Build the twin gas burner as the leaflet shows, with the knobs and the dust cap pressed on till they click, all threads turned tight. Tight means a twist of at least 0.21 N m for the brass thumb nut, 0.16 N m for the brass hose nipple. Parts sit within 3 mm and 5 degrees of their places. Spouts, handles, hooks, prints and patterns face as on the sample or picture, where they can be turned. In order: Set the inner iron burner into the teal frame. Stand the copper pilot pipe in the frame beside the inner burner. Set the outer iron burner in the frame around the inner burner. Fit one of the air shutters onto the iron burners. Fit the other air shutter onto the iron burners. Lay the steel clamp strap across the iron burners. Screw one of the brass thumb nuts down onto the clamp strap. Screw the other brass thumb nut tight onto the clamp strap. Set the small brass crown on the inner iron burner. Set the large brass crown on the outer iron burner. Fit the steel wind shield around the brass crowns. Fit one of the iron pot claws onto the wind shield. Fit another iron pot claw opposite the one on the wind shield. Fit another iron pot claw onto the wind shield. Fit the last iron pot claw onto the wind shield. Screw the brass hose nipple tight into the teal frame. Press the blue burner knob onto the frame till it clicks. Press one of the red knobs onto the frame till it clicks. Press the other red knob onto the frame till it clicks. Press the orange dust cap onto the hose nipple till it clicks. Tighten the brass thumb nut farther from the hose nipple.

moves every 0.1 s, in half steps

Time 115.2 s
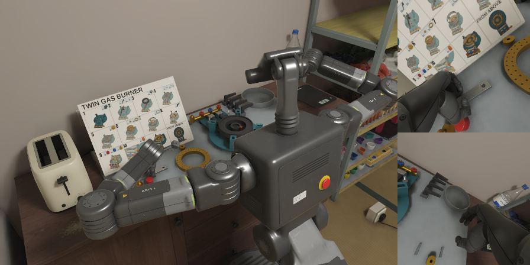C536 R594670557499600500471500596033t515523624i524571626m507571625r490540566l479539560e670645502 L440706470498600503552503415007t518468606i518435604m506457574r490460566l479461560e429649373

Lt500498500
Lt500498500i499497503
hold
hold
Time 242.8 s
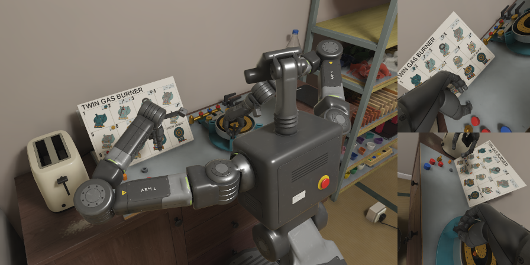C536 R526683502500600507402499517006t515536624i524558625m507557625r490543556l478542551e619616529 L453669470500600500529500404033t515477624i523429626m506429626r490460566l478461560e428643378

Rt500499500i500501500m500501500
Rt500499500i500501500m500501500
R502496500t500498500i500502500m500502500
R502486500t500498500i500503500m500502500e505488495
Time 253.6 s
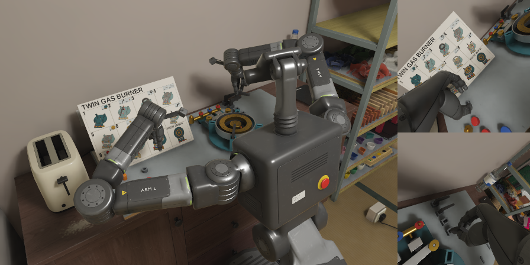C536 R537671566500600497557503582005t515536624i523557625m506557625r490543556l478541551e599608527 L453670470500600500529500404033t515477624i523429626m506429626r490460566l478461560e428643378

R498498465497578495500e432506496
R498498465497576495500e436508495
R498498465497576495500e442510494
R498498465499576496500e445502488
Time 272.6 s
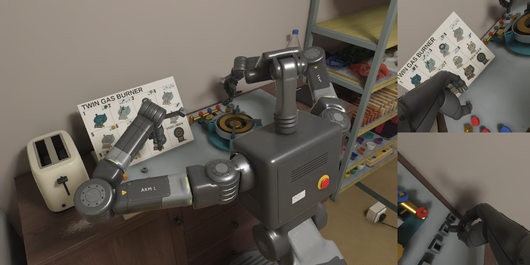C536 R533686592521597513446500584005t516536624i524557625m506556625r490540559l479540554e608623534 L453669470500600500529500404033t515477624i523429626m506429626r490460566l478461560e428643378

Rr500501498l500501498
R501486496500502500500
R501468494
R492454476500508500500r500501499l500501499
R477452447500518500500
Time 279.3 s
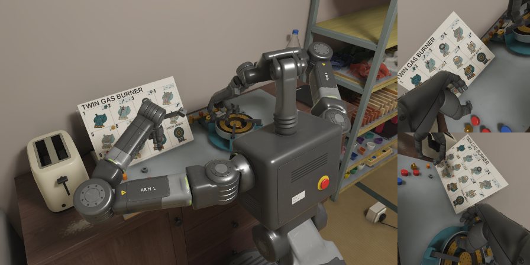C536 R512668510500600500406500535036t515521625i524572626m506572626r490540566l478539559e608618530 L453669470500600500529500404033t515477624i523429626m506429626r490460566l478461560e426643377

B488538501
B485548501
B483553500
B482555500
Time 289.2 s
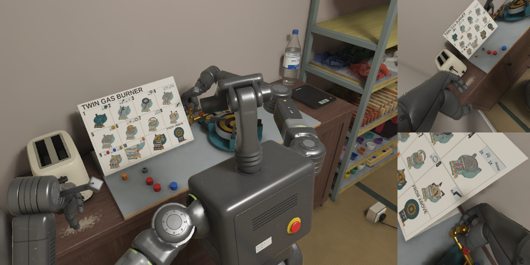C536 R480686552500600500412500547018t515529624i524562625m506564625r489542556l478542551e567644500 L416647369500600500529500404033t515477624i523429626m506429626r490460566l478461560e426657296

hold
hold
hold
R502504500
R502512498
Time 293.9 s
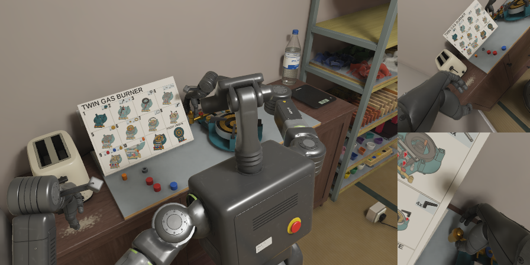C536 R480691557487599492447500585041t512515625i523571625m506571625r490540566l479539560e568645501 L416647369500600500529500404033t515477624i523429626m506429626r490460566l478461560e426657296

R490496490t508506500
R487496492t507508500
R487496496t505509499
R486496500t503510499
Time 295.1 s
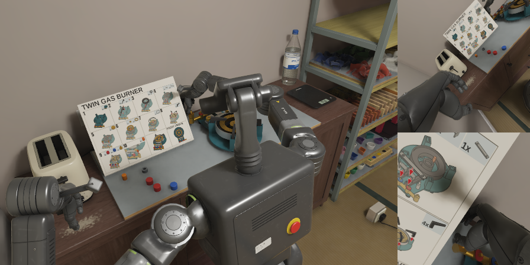C536 R473690558486599492447500585028t520528623i523571625m506571625r490540566l479539560e560645500 L416647369500600500529500404033t515477624i523429626m506429626r490460566l478461560e426657296

R508500512t492499500
Rt492497500
Rt491497500
Rt490496500
Rt489495500
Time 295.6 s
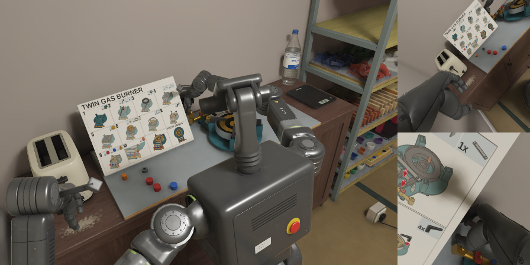C536 R473690559486599492447500585029t518527624i523571625m506571625r490540566l479539560e559645500 L416647369500600500529500404033t515477624i523429626m506429626r490460566l478461560e425657296

R513500506t489494500
R514500511t489494500
R518500513t488493500
R522500514t487493500
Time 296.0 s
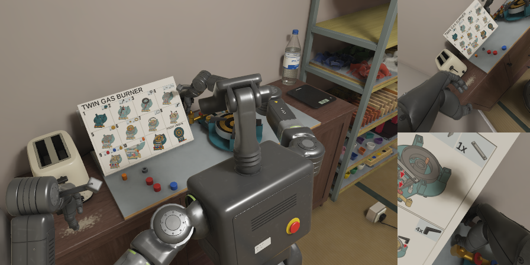C536 R473690560486599492448500585031t518525624i523571625m506571625r490540566l479539560e559645500 L416647369500600500529500404033t515477624i523429626m506429626r490460566l478461560e425657296

R526502513t487493499
R531502509t486492499
R533502508t485491499
R535502506t483489499
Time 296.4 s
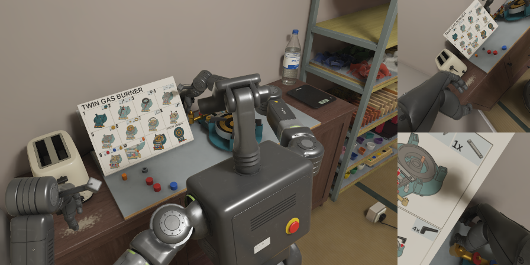C536 R473690560486599492448500585029t520527624i523571625m506571625r490540566l479539560e560645500 L416647369500600500529500404033t515477624i523429626m506429626r490460566l478461560e425657296

R538502503t482487499
R541502499t480485499
R541502497t479482499
R541502495t477478499
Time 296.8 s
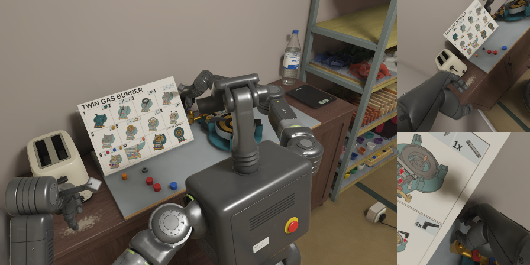C536 R474690559486599492448499585021t521535623i523571625m506571625r490540566l479539560e563645500 L415647369500600500529500404033t515477624i523429626m506429626r490460566l478461560e425657296

R538506492t475473499
R536510492t474469499
R534510490t473465499
R533510487t473463498
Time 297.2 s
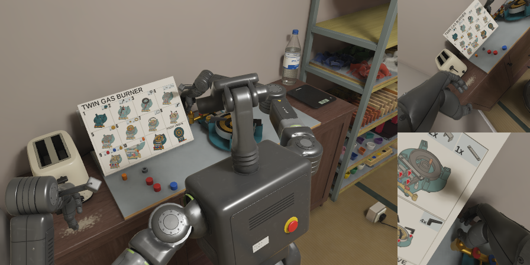C536 R475689558486599492448500585016t518540621i523571625m506571625r490540566l479539560e564645500 L415647369500600500529500404033t515477624i523429626m506429626r490460566l478461560e426657296

R533512487t474459498
R530512491t475459497
R525512498
R520516503t477462498
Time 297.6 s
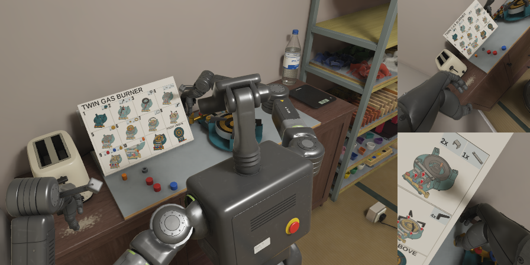C536 R477689555487599492448500585046t506510624i523571625m506571625r490540566l479539560e567645500 L416647369500600500529500404033t515477624i523429626m506429626r490460566l478461560e425657296

R501510508t493493498
R483498503t513516504
R484496501t516522504
R491496505t513517502
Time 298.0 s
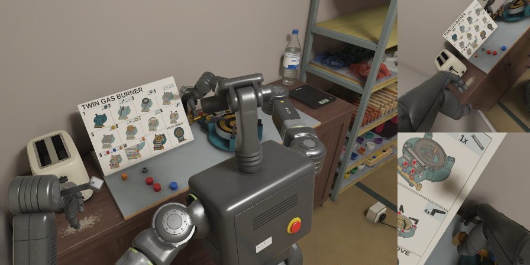C536 R476691556487599492448500585047t505509624i523571625m506571625r490540566l479539560e565646500 L416647370500600500529500404033t515477624i523429626m506429626r490460566l478461560e426657296

R493496507t511515500
R492496513t509518499
R495496517t506520498
R500498520t501518498
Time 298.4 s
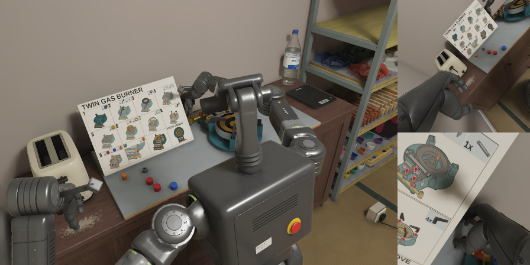C536 R474691557487599492447500585037t520519625i523571625m506571625r490540566l479539560e561646500 L416647369500600500529500404033t515477624i523429626m506429626r490460566l478461560e426657296

R505498519t497513498
R509498516t495507499
R512498512t494502499
R512500510t494498500
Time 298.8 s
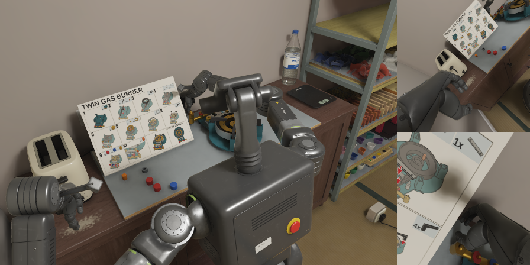C536 R474690560486599492447500585023t520533623i523571625m506571625r490540566l479539560e559646500 L416647369500600500529500404033t515477624i523429626m506429626r490460566l478461560e425657296

R515500509t493495501
R517500507t493492501e510494500
R520500503t493490501
R524500500t493488501
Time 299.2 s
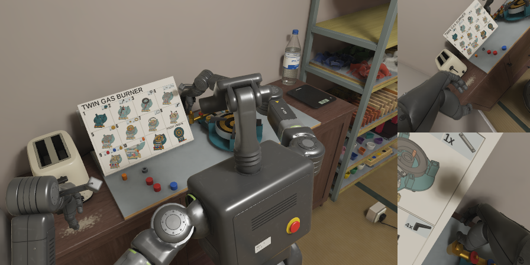C536 R475690561486599492447500585023t517533622i523571625m506571625r490540566l479539560e560645500 L416647369500600500529500404033t515477624i523429626m506429626r490460566l478461560e426657296

R523502496t493486502
R522502492t494483502
R515502486t497483502
R511502484t501483502
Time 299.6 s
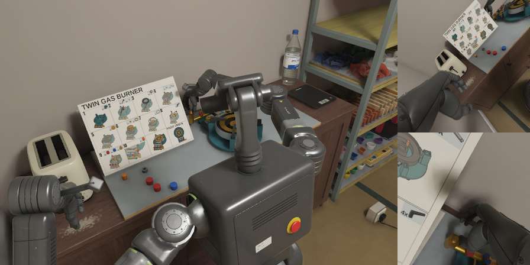C536 R479690561487599492447500585032t508524623i523571625m506571625r490540566l479539560e564645500 L416647370500600500529500404033t515477624i523429626m506429626r490460566l478461560e426657296

R505500483t504488501
R503498484t506493501
R503498484t508497501
R500498486t508501501
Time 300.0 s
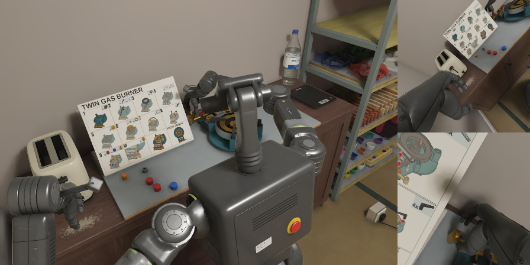C536 R480691558487599492447500585043t510513624i523571625m506571625r490540566l479539560e567645500 L416647369500600500529500404033t515477624i523429626m506429626r490460566l478461560e426657296

R496498487t508504501
R494498489t507506500
R493496491t506508500
Rt505509499
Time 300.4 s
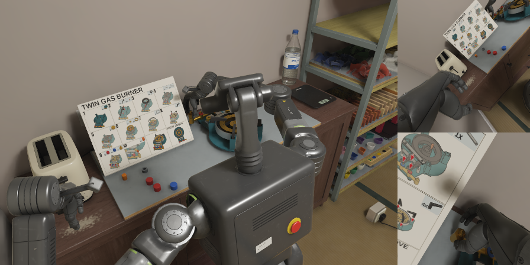C536 R479691556487599492447500585042t515514625i523571625m506571625r490540566l479539560e567645500 L416647369500600500529500404033t515477624i523429626m506429626r490460566l478461560e426657296

Rt504510499
Rt503511499
Rt502511499
Rt501512499
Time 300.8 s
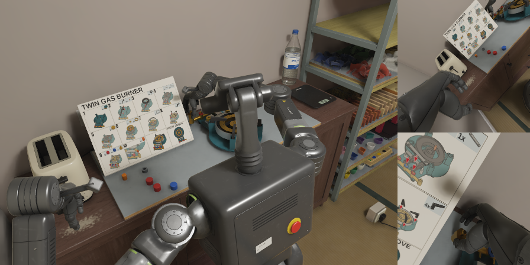C536 R479691555487599492447500585040t517516625i523571625m506571625r490540566l479539560e567645500 L416647369500600500529500404033t515477624i523429626m506429626r490460566l478461560e426657296

R502498498503500496500t501513498
R506500487511500484500t501514498
R507500481517492474500t500513498m500501500
R505500485513466482500
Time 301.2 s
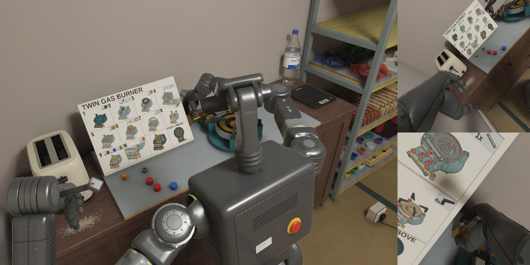C536 R480691553496600498445500584031t517525624i523571625m506571625r490540566l479539560e567643500 L416647369500600500529500404033t515477624i523429626m506429626r490460566l478461560e426657296

R503498494505440493500t498501500i500497500m500496500
R506498501500428498500t498496500i500491500m500490500e506516501
R506498503502436500500t498500500i500499500m500499500
R502498502502462502500t500513497i499497499m500498498r500501498l500501498
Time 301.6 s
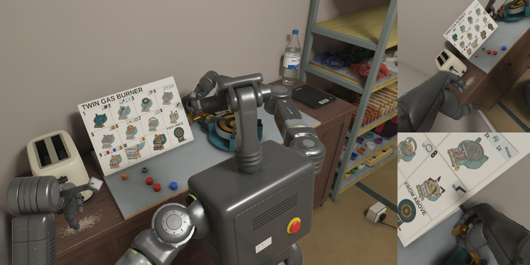C536 R480691553500600500415500552026t516525624i523566625m506565625r490540566l479539560e568646501 L416647369500600500529500404033t515477624i523429626m506429626r490460566l478461560e426657296

Rt502528491i499492496m500493495r500500497l501500497
R502498500500498500500t503538484i498485494m499486493r500500497l501500497
R500496502500506500500t503538482i499486495m499487494r500500497l501500497
R498496502500528500500t503536483r500500497
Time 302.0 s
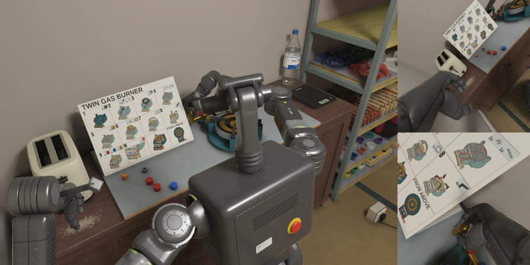C536 R481692552500600500412500548020t517530623i523564624m505565623r490540562l479539556e568647501 L416647369500600500529500404033t515477624i523429626m506429626r490460566l478461560e426657296

R498496502500548502500t503538482i498484495m500484494r500500497l500500498
R497496504500558502500r500500497l500500498e496474499
R499496504500560500500i498486495l500500498
R501496504502562500500r500501498l500501498
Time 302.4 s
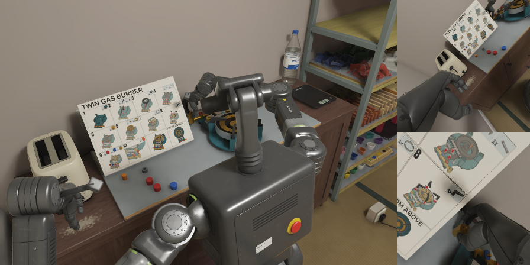C536 R480691552500600499435501576018t515530623i524562624m506565624r490540559l479539554e567643500 L416647369500600500529500404033t515477624i523429626m506429626r490460566l478461560e426657296

R501498504502560500500
R502496502500560500500
R502496502500560500500t506537482i497487495r500501498l500501499
R502498502500560500500e452486494
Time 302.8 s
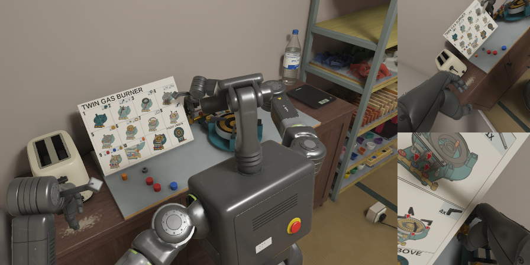C536 R480691552500600500472500596018t515531623i524562624m506565624r490541557l478541552e561641500 L416647369500600500529500404033t515477624i523429626m506429626r490460566l478461560e426657296

R504498503500554500500
R504498503500534500500t506536483m499483492r499502499l500501499
Rt504528489i498490497m500487495
Rt504526489i499491497m500488495
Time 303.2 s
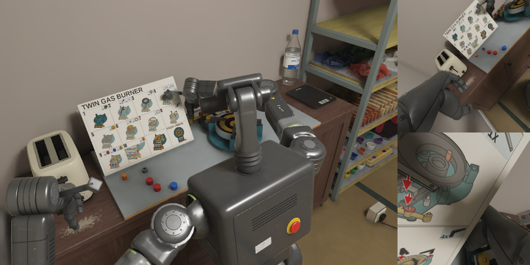C536 R480691552500600500497500600018t516531623i523563624m505565624r490543556l478542551e555639499 L416647369500600500529500404033t515477624i523429626m506429626r490460566l478461560e426657296

Rt504530487i498489496m500487494
hold
Rt501514496i499495499m500494498
R504498501500502500500t500499500i501500500m501500500
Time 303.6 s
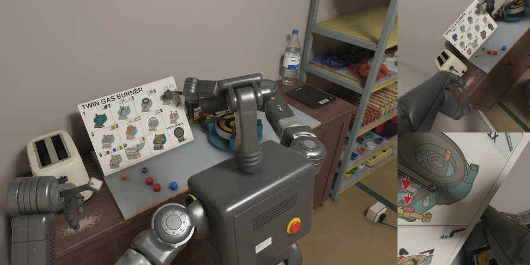C536 R480691552500600500497500600018t516531624i523563624m505565624r490543556l478542551e555639499 L416647369500600500529500404033t515477624i523429626m506429626r490460566l478461560e426657296

Rt500499500i500501500m500501500
R504498501t500499500i500502500m500502500
Rt500499500i500502500m500502500
Rt499497499i500504500m500504500
R502498500t499493500i500506501m500505501r500498504l501498503
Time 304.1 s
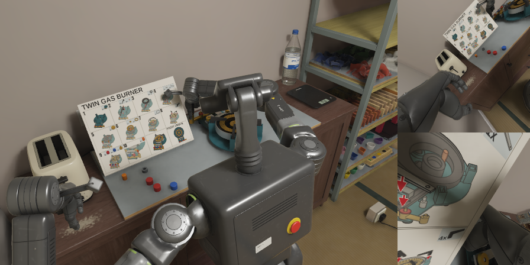C536 R480691553500600500498500600026t517527624i524567624m506568624r490543556l478542551e555639499 L416647369500600500529500404033t515477624i523429626m506429626r490460566l478461560e426657296

Rt498493500m500503501r500499504l500499503
Rt499497501r500498507l500499504
Rm501500500r500500504
Rr500500503
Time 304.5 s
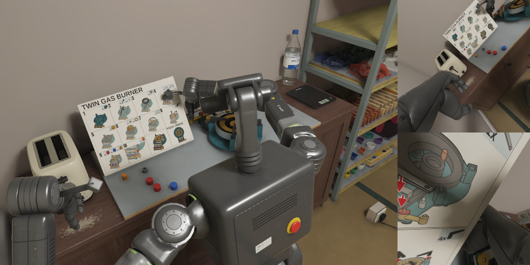C536 R480691553500600500498500600035t515521624i523571625m506572625r490541562l478540555e555639499 L416647369500600500529500404033t515477624i523429626m506429626r490460566l478461560e426657296

Rr500500502l501498503
Rr500500502l501498503
R502498498500492500500r500500502l501499503
R502498498500464500500
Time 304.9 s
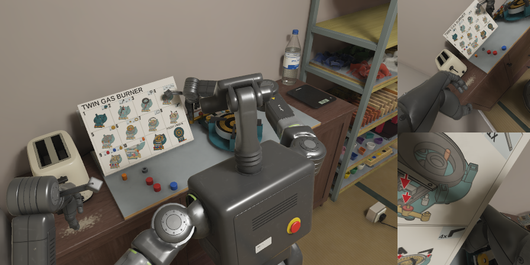C536 R480691552500600500493500600035t515521625i523571625m507571625r490541565l479539559e556639499 L416647369500600500529500404033t515477624i523429626m506429626r490460566l478461560e426657296

R504498501500440500500t500501500r500499501
R504498501502428500500e554508507
R502498500502434502500
R502496500500460502500
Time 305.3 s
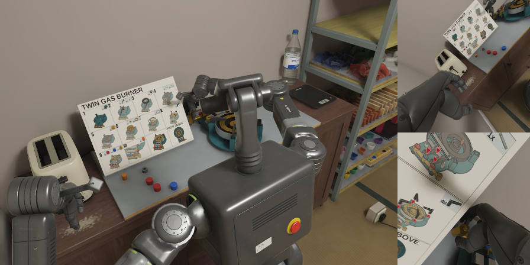C536 R480691553500600500449500586034t515522625i523571625m507571625r490540566l479539559e565641500 L416647369500600500529500404033t515477624i523429626m506429626r490460566l478461560e426657296

R497496504497486504500
R488496512494498511500
R480494521489500518500
R482494519488500520500
